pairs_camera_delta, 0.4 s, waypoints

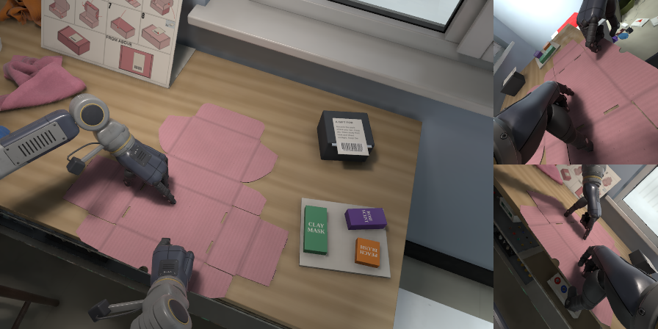R -164 225 801, -9 44 90, -4 -90 43, 29, tips 16 17 107, 16 77 108, 6 44 74, -10 40 66, -21 39 60. L -224 64 903, -6 57 82, -93 -34 16, 73, tips 15 14 122, 15 -104 124, 6 -44 74, -10 -40 66, -21 -39 60. Base. Camera 807, 8 -57 -82

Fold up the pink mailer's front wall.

R: position x=+1 y=+2 z=+14 thumb thumb_x=+0 thumb_y=+0 thumb_z=+0 index index_x=+0 index_y=+0 index_z=+0 middle middle_x=+0 middle_y=+0 middle_z=+0 little little_x=+0 little_y=+0 little_z=-1 | L: position x=-3 y=+7 z=+10 rotation rx=-0.1 ry=-0.9 rz=+0.4 grip=-15 thumb thumb_x=+2 thumb_y=-6 thumb_z=+1 index index_x=+0 index_y=+13 index_z=+3 middle middle_x=+0 middle_y=+0 middle_z=+1 ring ring_x=+0 ring_y=+0 ring_z=+0 little little_x=+0 little_y=+0 little_z=+0 | base forward=+0 left=+0 turn_left=+0.0
